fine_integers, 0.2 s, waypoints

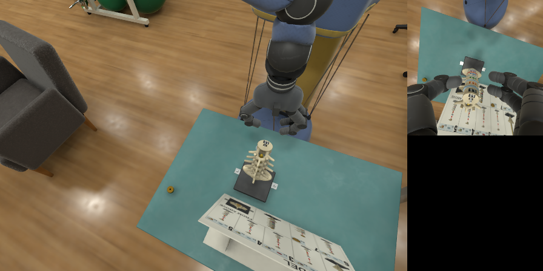R 583 128 312, 0 2 -100, -38 92 2, 50, tips 0 -37 161, 15 35 162, -15 36 163. Base. Camera 927 216 871, -34 -36 -87, -57 81 -11
58331,12843,31194,-6145,30737,286,5037,0,-3719,16096,1517,3536,16194,-1517,3600,16284,0,0,0

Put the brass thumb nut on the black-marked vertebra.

57038,9067,30025,-6968,30656,165,5071,0,-3806,16090,1517,3593,16256,-1517,3598,16291,-1,2,-1
